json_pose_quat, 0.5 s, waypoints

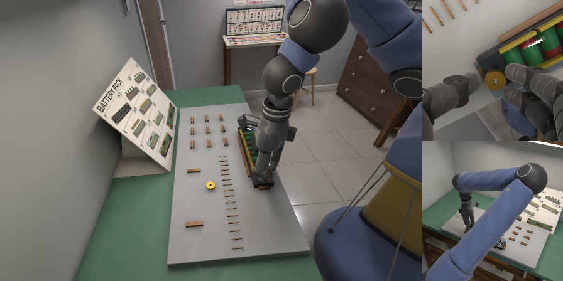R 616 -331 910, 0 -1 -100, -89 -46 0, 26, tips 0 -25 177, 15 23 178, -15 24 178. Base. Camera 930 -92 1332, -40 -66 -64, -83 55 -5
{"arm": {"position": [0.616, -0.331, 0.910], "rotation": [0.002, 0.854, -0.520, 0.002], "gripper": 0.026, "thumb": [0.000, -0.025, 0.177], "index": [0.015, 0.023, 0.178], "middle": [-0.015, 0.024, 0.178]}, "base": [0.000, 0.000, 0.000]}

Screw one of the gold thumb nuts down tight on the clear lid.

{"arm": {"position": [0.613, -0.331, 0.910], "rotation": [0.002, 0.998, -0.059, 0.001], "middle": [-0.015, 0.023, 0.178]}}
